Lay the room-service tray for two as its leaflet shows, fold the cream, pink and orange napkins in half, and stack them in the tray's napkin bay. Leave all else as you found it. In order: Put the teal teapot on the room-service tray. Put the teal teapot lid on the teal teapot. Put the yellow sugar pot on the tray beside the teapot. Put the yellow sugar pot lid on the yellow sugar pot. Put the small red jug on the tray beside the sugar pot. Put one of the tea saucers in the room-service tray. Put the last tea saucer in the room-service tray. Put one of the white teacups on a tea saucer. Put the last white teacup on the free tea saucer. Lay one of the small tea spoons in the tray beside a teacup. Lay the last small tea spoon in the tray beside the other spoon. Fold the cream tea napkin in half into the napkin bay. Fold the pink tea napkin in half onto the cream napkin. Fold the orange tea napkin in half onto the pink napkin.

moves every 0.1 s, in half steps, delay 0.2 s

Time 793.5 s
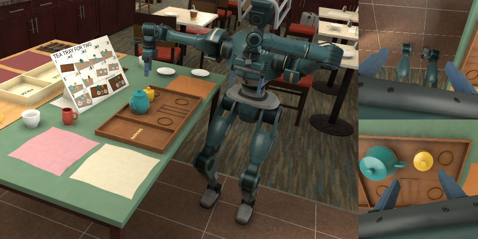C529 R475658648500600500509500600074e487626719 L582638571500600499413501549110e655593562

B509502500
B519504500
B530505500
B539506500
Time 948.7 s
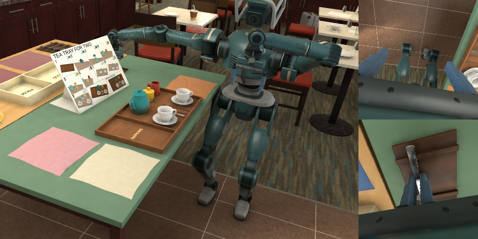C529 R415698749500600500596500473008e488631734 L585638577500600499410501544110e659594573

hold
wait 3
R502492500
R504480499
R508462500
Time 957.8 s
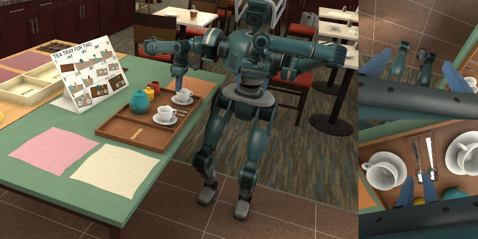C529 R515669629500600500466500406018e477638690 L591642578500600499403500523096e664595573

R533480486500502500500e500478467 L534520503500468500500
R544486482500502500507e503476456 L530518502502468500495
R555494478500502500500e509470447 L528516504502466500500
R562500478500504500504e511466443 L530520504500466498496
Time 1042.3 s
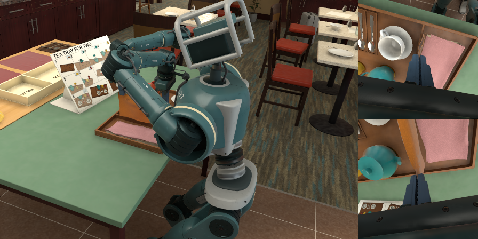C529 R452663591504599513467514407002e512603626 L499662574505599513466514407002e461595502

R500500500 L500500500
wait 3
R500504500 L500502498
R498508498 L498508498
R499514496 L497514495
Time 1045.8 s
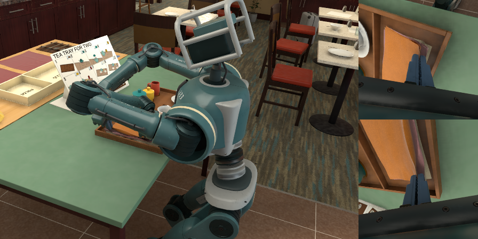C529 R442691564514591539469542415002e483615593 L489690546515591540470542415002e441609470

hold
R500502500
R500504500 L500502500
R500506500502500498500 L500506500
R498508498 L498510500
R498510498 L498510500
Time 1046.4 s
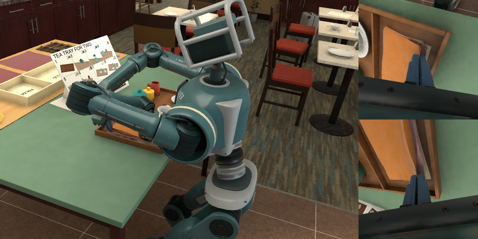C529 R442692564514591539469542415002e483616593 L489691546515591540470542415002e441609470

R500510500 L500508498
R500510500 L500508498
R500508500 L500508498
R500508500 L498508500
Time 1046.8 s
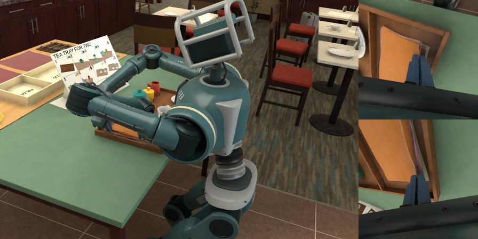C529 R442694563515590540469543415002e482617592 L489693546515591540470542415002e441611470

R500506500 L500508500
R500504500 L500506500
hold
hold
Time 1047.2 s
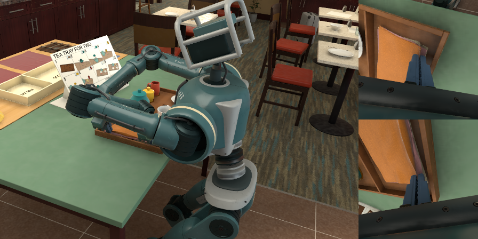C529 R442695563515590540469543415002e482618592 L489695546515591540470542415002e441612470

hold
R500500500500500500510 L500500500502500500507
R500500500500500500507
L500500500500500500500
hold
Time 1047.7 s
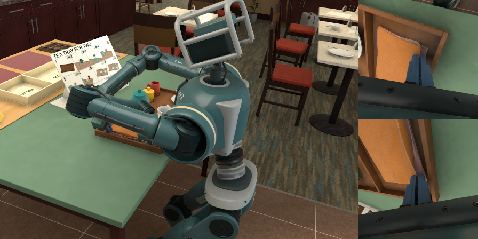C529 R442695563515590540469543415011e482618592 L489695546515590540470543415002e441612470

hold
hold
hold
hold
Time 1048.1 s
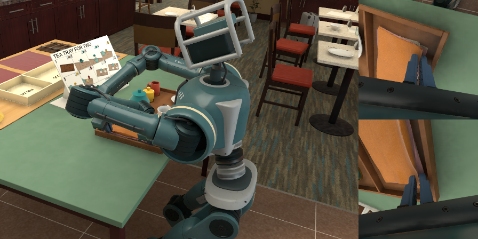C529 R442695563515590540469543415007e482618592 L489695546515590540470543415008e441612470

R500500500500500500507 L500500500500500500506
L502498502
R502498502500500500506 L502498502500500500504
R501498504 L502498502
L501498504
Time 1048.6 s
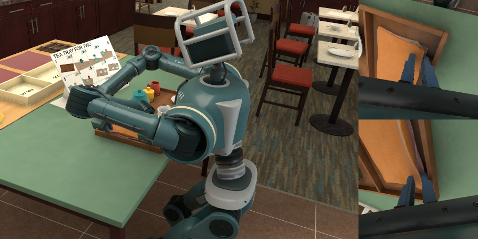C529 R442695564515590540469543415017e482618592 L489695546515590540470543415017e441612470

R501498504
R502494502 L500496500
R498490498498500502500 L498490498498500500500e502484498
R498482491496500501503 L497480493498500502503e505476495
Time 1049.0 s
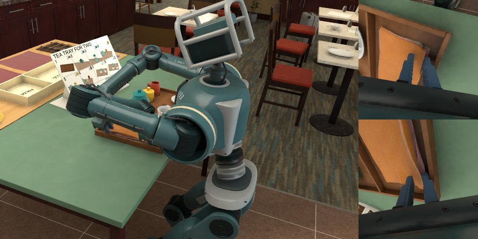C529 R442695564515590540469543415018e482618593 L489694547515590540470543415018e441612471

R496470489496500501500 L496470489496500501500e507468487
R495458485496500501500 L495460485494500501503
R494448480493500503500 L493448482493500503500
R495444483491500504515e509466504 L493442484491500504515
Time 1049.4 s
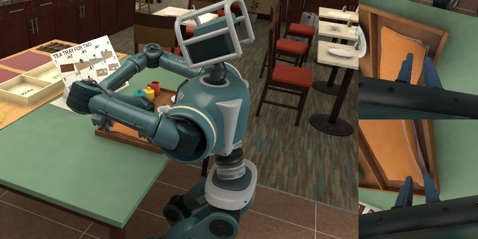C529 R442691563514591538469541414021e483615593 L489690545514591538469541414021e442607469

R496440487487500506500e514464513 L496440489487500506500
R496440491482500507526 L498440491482500507525
R497440493480500506500 L499440494480500506500
R499438496480500506530 L499440496480502506529
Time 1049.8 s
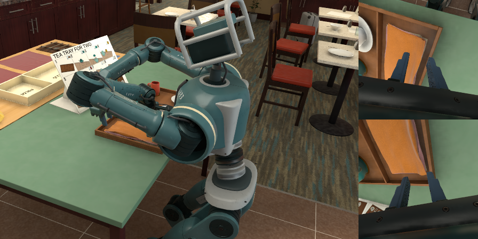C529 R440677559510595530468531411040e486607596 L487676541511595530468532411040e446596466

R499438496482500507500 L498440498480502506500
R498438498482500507530 L500440498482500507530
R498440498480500506500 L501440496482500507500
R499444496482500507525 L499444496482500507524
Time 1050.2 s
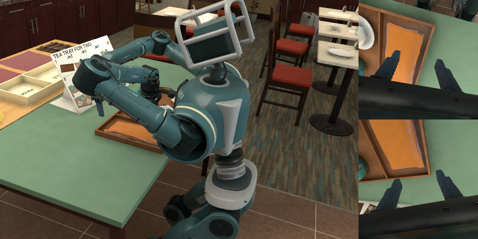C529 R440663558505599516467517407076e491602602 L487663541506599516467517407076e450588469

R499454496485500505500 L498452498485500505500
R498464498489500504512 L498464498489500504511
R498476500491500502500 L500476500491500504500
R500486498 L500486500
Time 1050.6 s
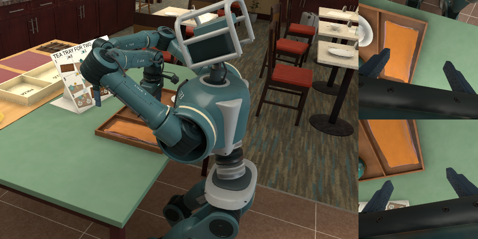C529 R440652557501600503466503406109e495600606 L487651540502600504466504406109e454583472

hold
hold
hold
hold
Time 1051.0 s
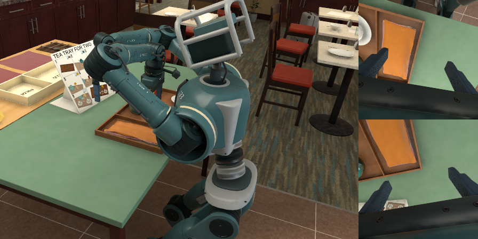C529 R440649557500600500466500406110e495599607 L487648540500600501466501406110e455582473

hold
hold
hold
hold
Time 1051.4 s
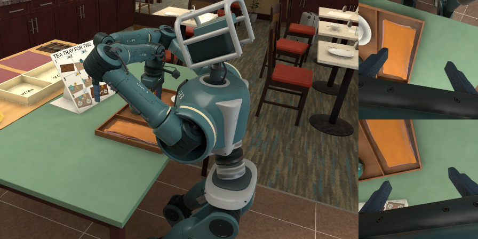C529 R440649557500600500466501406110e495599607 L487648540500600501466501406110e455582473

hold
hold
hold
hold
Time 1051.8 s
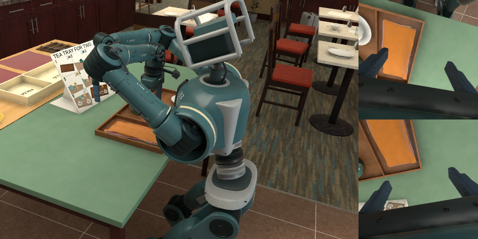C529 R440649557500600501466501406110e495599607 L487648540500600501466501406110e455582473

done
